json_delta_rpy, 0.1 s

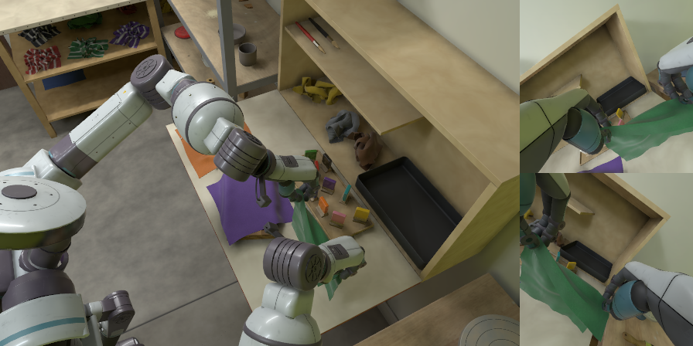R 733 -327 223, 9 0 -100, 100 0 9, 0, tips 24 65 150, 30 84 153, 6 72 153. L 734 -134 265, 9 1 -100, -100 -1 -9, 0, tips 24 -60 148, 30 -79 154, 6 -82 152. Base. Camera 418 -595 1088, 26 55 -80, 90 -43 0

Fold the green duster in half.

{}
